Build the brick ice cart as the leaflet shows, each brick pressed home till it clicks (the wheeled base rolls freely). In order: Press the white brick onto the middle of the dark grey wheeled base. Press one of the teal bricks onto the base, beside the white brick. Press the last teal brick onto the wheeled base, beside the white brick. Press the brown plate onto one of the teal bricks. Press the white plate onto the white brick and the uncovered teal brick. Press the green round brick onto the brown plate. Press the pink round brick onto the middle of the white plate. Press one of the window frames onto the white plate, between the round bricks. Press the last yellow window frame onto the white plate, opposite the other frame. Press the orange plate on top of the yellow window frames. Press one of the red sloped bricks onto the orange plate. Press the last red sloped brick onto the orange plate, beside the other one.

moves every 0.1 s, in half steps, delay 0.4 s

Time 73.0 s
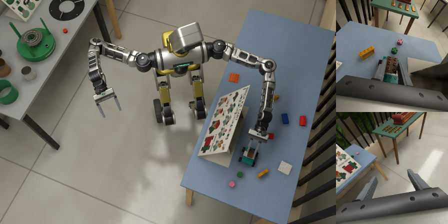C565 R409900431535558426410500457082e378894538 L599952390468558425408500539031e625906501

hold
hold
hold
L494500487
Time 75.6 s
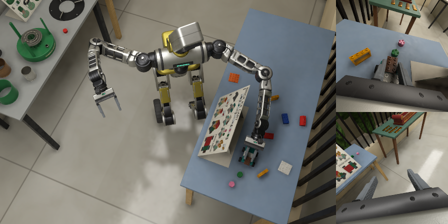C565 R409900431535557426410500457082e378894538 L595959382468557424408500539031e620911493

L499526504
L499520502
L499512502504500500500
L500506500503500499500
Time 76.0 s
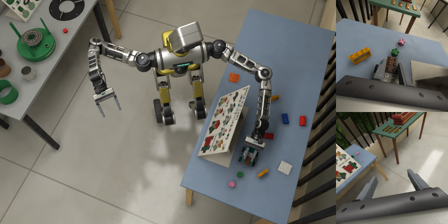C565 R408900432535557426410500457082e378894538 L595959382468557424408500539031e620911493

L500502500
hold
L500502500500500500500
hold
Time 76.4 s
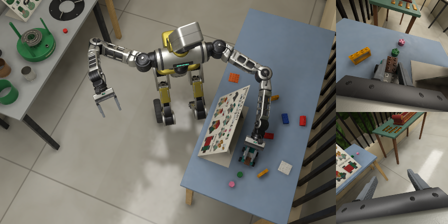C565 R408900431535558426410500457082e378895538 L595959382468557424408500539031e620911493

hold
hold
L500502500500500500540
L500502500500500500540
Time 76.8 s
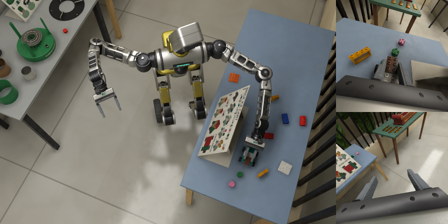C565 R409900431535558426410500457082e378894538 L595959382468557424408500539031e620910493

L500500500500500500540
L501498498500500500513
L501498498
hold
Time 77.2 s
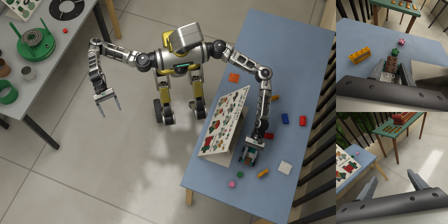C565 R409900431535558426410500457082e378894538 L595960382468557424408500539071e620911493

hold
L500484504
L505464510
L514448525
L524448542503498499500
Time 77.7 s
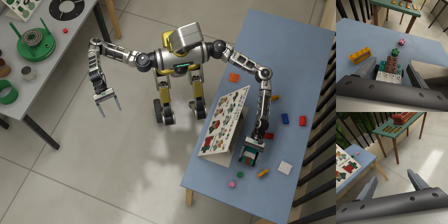C565 R409900431535558426410500457082e378894538 L595960382468557425408500539084e620911493

L540462563503496499500
L550480580500494500500
L557498591502492501500
L557500591502490501500
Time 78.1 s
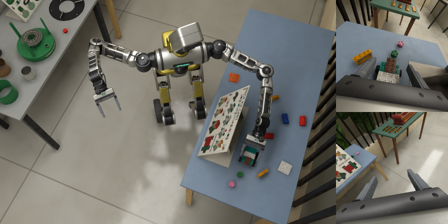C565 R409900431535558426410500457082e378894538 L597952385468557424408500539084e624905499

L548478579503486499500
L539448560503480499500
L516420524504476500500
L496406488504474500500
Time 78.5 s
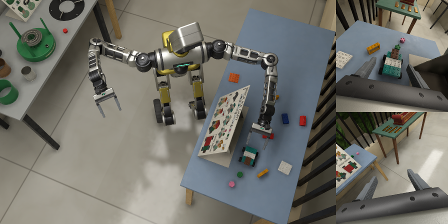C565 R409900431535558426410500457082e378894538 L608948403472558424406500534084e630903518

L485402468504476500500e495470464
L481408467504478500500e493466457
L485422473503480499500
L487442478503484499500
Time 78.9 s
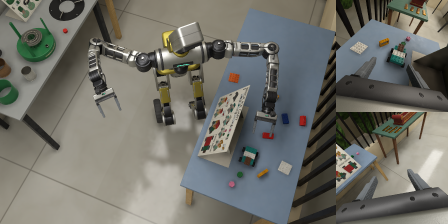C565 R409900431535558426410500457082e378894538 L614936412484560422402500519084e631900526

L492466486
L498486495
hold
hold
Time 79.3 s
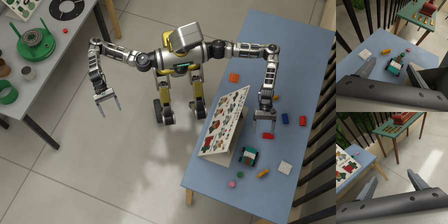C565 R409900431535558426410500457082e378894538 L611918406497562422400500504084e630893517

hold
R500494500 L500496500
R500480500e500480500 L500482500e500480500
R500466500e502460501 L500464500e500460500
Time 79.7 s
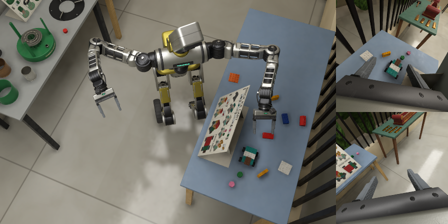C565 R409900431535558426410500457082e378894538 L610915405499562422400500502084e630893516

R500454500e500454500 L498452499e500452500
R500446500e500454496 L499446502e499454497
R500454500e499460497 L500454500e500460500
R500458500e500460500 L500458500e500460500
R500462500e500462500 L500464500e500462500
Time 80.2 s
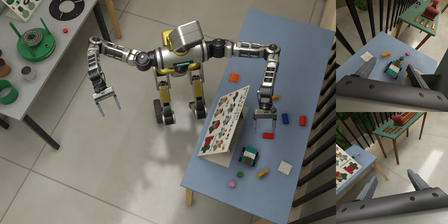C565 R409895431535558426410500457082e378888538 L610909405499562422400500502084e630886516

R500464500e500462500 L500464500e500462500
R500462500e500460500 L500464500e500460500
R500460500e500458500 L500460500e500460500
R500464500e501460503 L500464500e500460500
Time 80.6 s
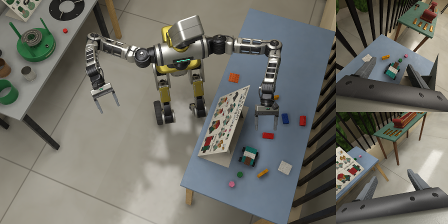C565 R409884431535558426410500457082e378879538 L610899405499562422400500502084e630878516

R500476500e502464505 L500476500e501466503
hold
hold
hold
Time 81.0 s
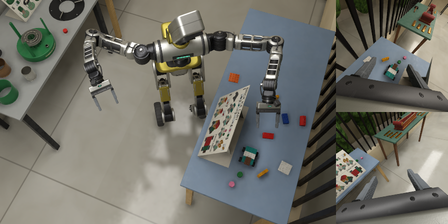C565 R408876431535558426410500457082e378870538 L610891405499562422400500502084e630869516

hold
hold
B500500498
B500500490
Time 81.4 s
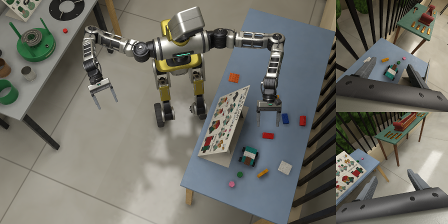C565 R409874431535558426410500457082e378868539 L610889405499562422400500502084e630867516

B500500476
R499500502 L498500499 B500500461
L496500499 B500500448
R497500501 L496500499 B500500437
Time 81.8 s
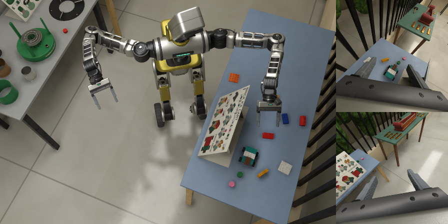C565 R408874432535558426409500458082e378868540 L610889404498562422400500502084e629867515

R498500501 B500500430
B500500427
B500500427
B500500430
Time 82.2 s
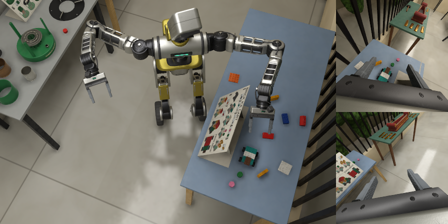C565 R398874442527558423406500467082e379868552 L596889394490562422401500512084e627867503

B500500437
B500500448
B500500460
R502500498 B500500474
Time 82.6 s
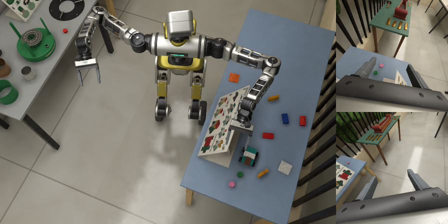C565 R379874469508558419400500490082e388868583 L559889375472563427407500536084e614867471

L502500500 B501500489
R502500496 L504500500 B507500499
L504500499 B519500501
B533500500
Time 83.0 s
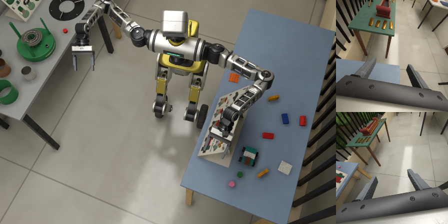C565 R371874487496557418400500505082e395868596 L536889369462563432413500549084e605867457

B545500500
B555500500
B561500500
B564500499
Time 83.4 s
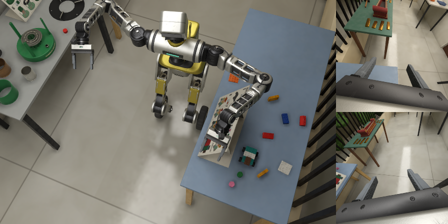C565 R369874483495557418400500506082e393868590 L533889364461562432413500549084e603867450

B563500499
B559500500
B552500500
B543500500
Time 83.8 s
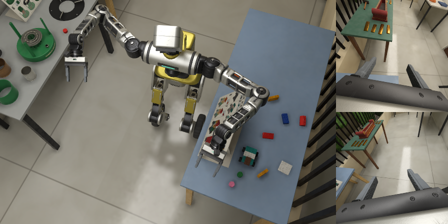C565 R361874460495558418400500506082e385868566 L526889341461562432413500549084e595867426

B531500500
B517500500
B505500503
B499500513
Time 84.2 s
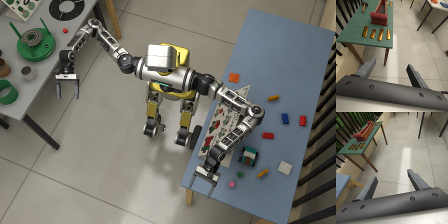C565 R353874437495558418400500506082e377868544 L518889318461563432413500550084e588867405

B499500529
R502500498 L502500500 B500500545
R502500496 L504502500500498500500 B500500558
B500500567
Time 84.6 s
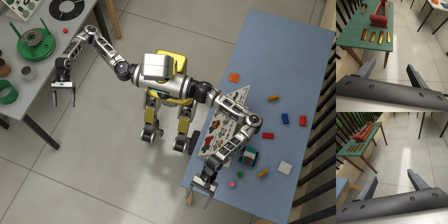C565 R352874430496558418400500505082e375868539 L517889312462563432413500549084e587867402

B501500571
R500500498 L502500500 B501500571
B500500567
L500498500 B500500558
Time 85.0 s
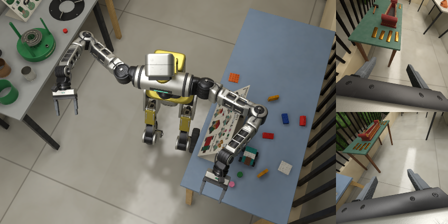C565 R360874413508558419400500491082e367868521 L540889319472562427406500535084e598867420

B500500546
R498500501 B500500531
L499500498 B500500515
R497500503 L497500497
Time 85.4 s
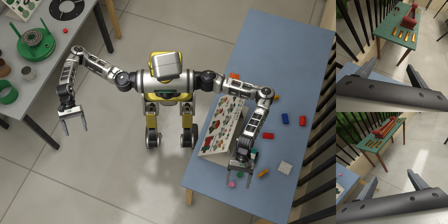C565 R376874389524558422404500471082e361868497 L572889335488562423401500516084e608867444

hold
hold
hold
L515512507502494501500
